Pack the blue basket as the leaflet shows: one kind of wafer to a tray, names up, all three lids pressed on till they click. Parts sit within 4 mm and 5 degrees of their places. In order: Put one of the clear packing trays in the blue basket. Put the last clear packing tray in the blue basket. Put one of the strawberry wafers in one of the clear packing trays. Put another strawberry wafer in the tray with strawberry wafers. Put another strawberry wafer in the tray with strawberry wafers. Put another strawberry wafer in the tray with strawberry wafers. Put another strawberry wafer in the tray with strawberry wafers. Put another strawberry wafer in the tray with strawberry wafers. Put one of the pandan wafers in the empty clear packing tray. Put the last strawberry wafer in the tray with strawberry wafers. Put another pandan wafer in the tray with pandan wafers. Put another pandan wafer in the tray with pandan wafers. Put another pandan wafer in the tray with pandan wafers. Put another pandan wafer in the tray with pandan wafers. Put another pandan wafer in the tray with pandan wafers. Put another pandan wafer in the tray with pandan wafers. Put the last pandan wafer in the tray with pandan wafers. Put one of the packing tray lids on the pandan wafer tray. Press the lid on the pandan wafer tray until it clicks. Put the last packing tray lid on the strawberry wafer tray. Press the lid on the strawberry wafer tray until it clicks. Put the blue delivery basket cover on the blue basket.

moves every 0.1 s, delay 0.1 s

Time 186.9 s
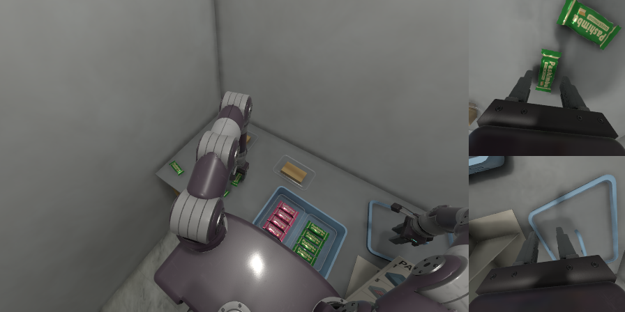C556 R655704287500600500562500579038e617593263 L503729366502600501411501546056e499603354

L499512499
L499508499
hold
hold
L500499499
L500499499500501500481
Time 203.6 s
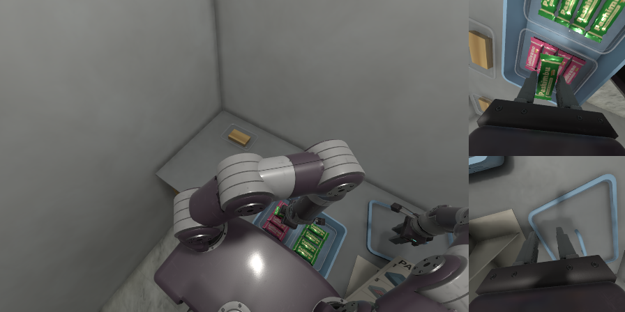C556 R655704288500600500562500579038e617593264 L559704303507597525453525415039e545579286

L555501468500511496500
L551504471499510496500
L535513480499507496500
L517519491499504496500
L507513497
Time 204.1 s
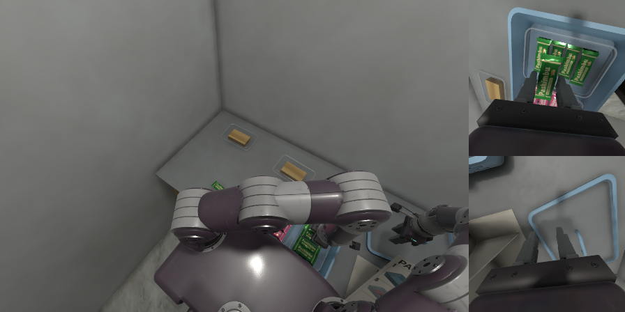C556 R654704288500600500562500579038e616593264 L583709290516596523441528424039e552587277

L502504499500500498500
hold
hold
hold
hold
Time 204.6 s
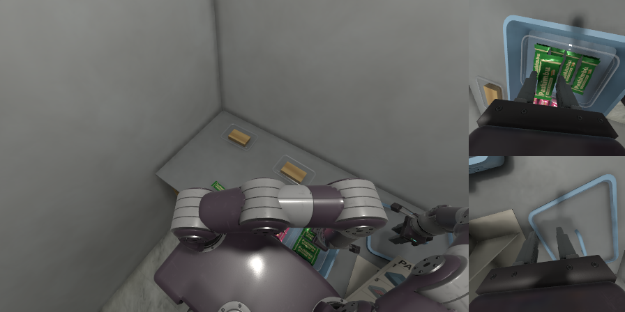C556 R655704288500600500562500579038e617593264 L584711290518596523441529424039e552589277

hold
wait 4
L497500501
hold
hold
hold
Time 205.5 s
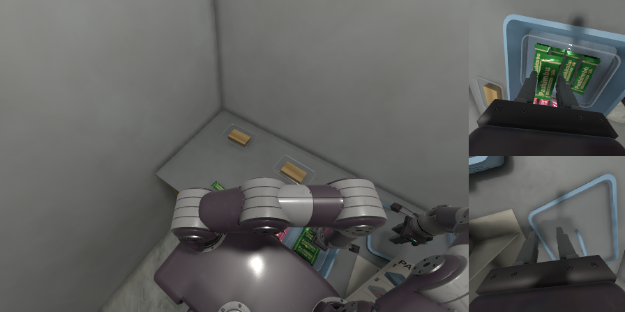C556 R655704288500600500562500579038e617593264 L583711290518596523441529424039e552589277

L498510499
L498521498
L499528499
L499529500
L499522500
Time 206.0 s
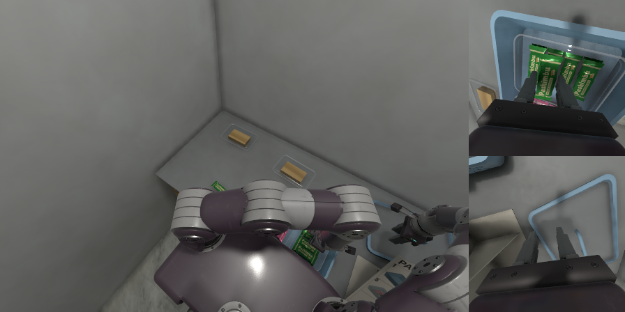C556 R655704288500600500562500579038e617593264 L583722290517596523441529424039e554600277

L499513499
L498506499
L499501500500501499504
L499499500
L499499500500500500500
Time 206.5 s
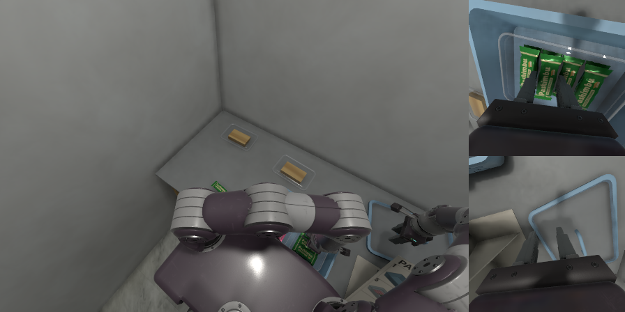C556 R655704288500600500562500579038e617593264 L583726290518596523441529425043e554604277

L500499501
L500499502
L500499502
hold
L498499500
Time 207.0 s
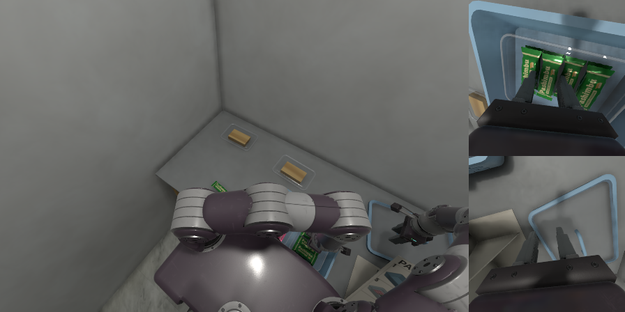C556 R655704288500600500562500579038e617593264 L584726290518596523441529425043e555604277

hold
L498497499
L496487497
L493474494
L488461493499500502500
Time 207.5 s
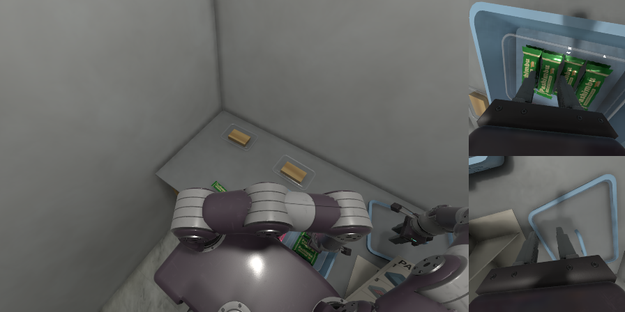C556 R655704288500600500562500579038e617593264 L583722289518596523441529425043e554598276

L481455495499499506513
L466463507500499508500
L452477520500500509500
L445489531501500507500
L442497536501500505500
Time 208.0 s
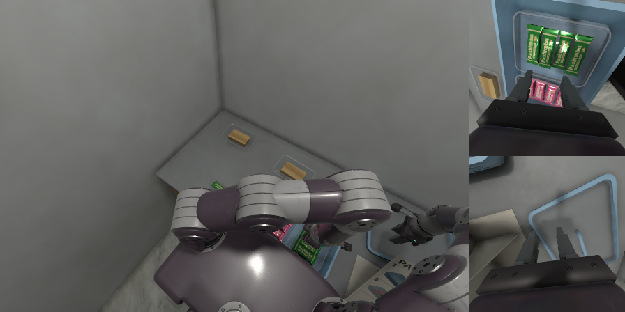C556 R655704288500600500562500579038e617593264 L567704294507597522438522424056e548580282

L441500537501501504500
L441500537502501503500
L441500536502500504500
L442500536501500505500
L442500537500500506500
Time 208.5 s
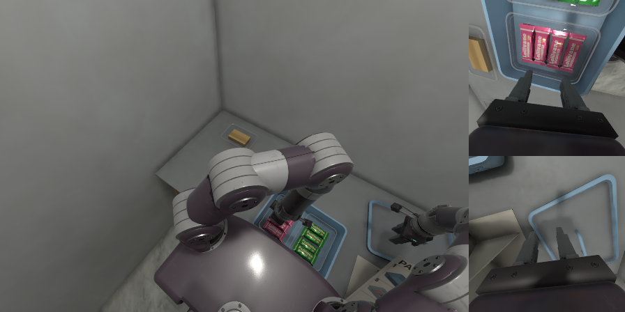C556 R655704288500600500562500579038e617593264 L534704316500597524436518425056e534579302

L442500537500500507500
L441500536497501506500
L442501535494501503500
L443501535493501500500
L443501535493501498500
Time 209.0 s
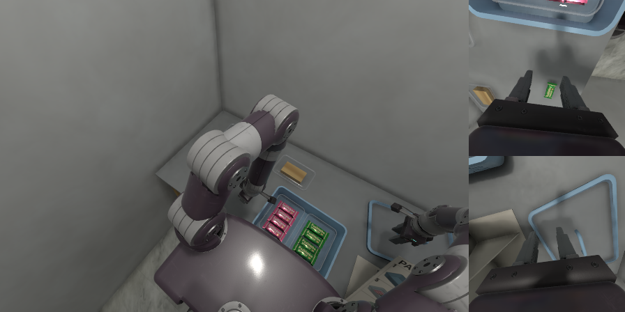C556 R655704287500600500562500579038e617593263 L506705333495599516434508425056e508578330

L445503534494501496500
L448508532494501496500
L459520524495501498500
L473531515496500500500
L487533507497500501500
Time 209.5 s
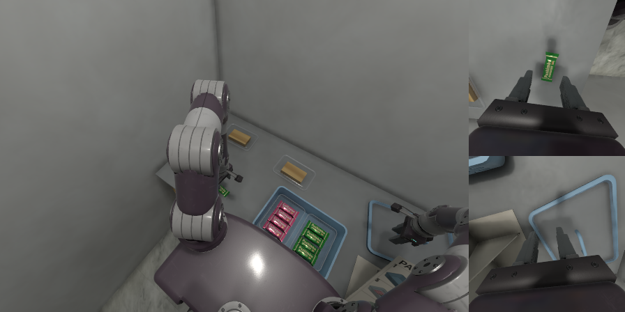C556 R655704287500600500562500579038e618593263 L481713349502600503433503426056e480586344

L495529502497500501500
L499517500498500501500
hold
hold
L499499499
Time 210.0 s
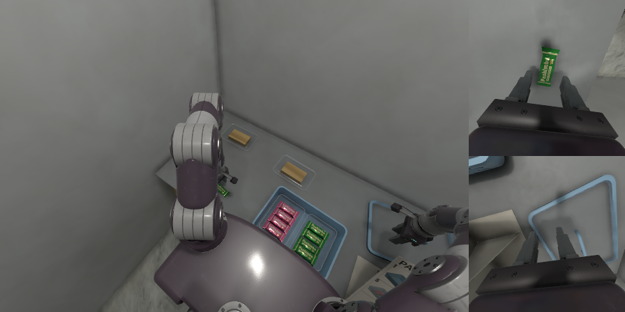C556 R655704287500600500562500579038e617593263 L480721350500600500433500426056e479594347

hold
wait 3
L500499499
hold
hold
L501510498
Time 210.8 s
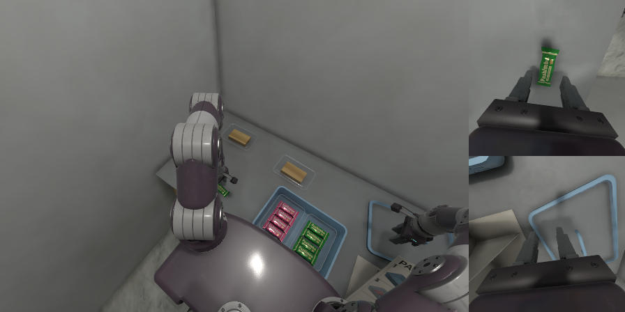C556 R655704287500600500562500579038e617593263 L480721349500600500433500426056e479594346

L502520498500499500500
L501521498
L500517499
L500513499
L500510499
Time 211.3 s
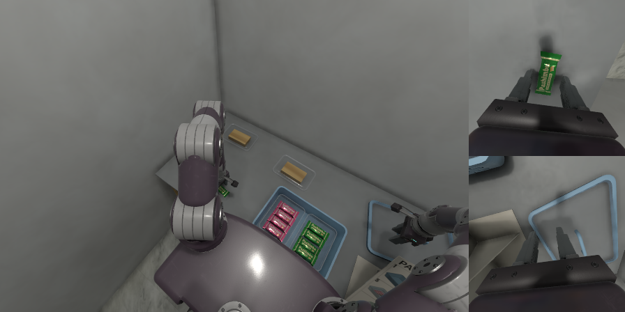C556 R655704287500600500562500579038e617593263 L480731349500600500433500425056e480604348

L500506499
hold
hold
L499499499500500500481
hold
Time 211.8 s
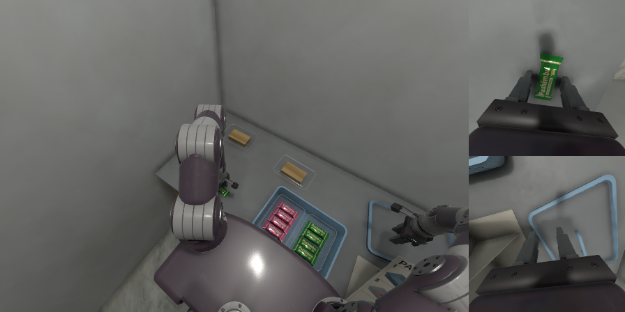C556 R655704287500600500562500579038e617593263 L480733349500600500433500425042e480606348

hold
hold
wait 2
L500486500
L500472500
L500461499
